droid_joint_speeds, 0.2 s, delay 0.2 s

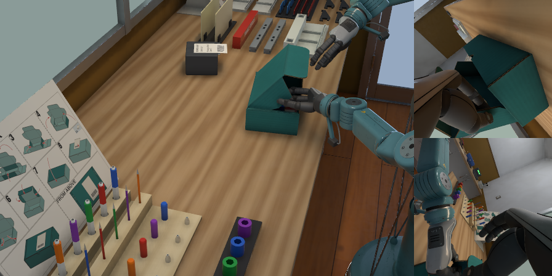R joints 66 23 -72 127 27 -65 21, 417 70 216, 50 19 -85, 25 90 35, 59, tips 15 9 125, 21 84 125, 4 84 125. L joints 34 45 -67 114 -44 -26 4, 510 101 105, 99 1 -14, -1 100 2, 0, tips 13 -38 123, 17 -51 125, 4 -53 123. Torso joints 349. Base. Camera 386 1484 879, 20 -81 -55, -97 -24 1

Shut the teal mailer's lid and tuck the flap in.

[0.04, -0.27, 0.14, -0.28, 0.07, -0.53, 0.40, 0.38, 0.000, 0.000, 0.000, 0.000, 0.000, 0.000, 0.000, 0.000, 0.000, 0.00, 0.00, 0.00, 0.00, 0.00, 0.00, 0.00, 0.99, 0.000, 0.000, 0.000, 0.000, 0.000, 0.000, 0.000, 0.000, 0.000, 0.000, 0.000, 0.000, 0.00]
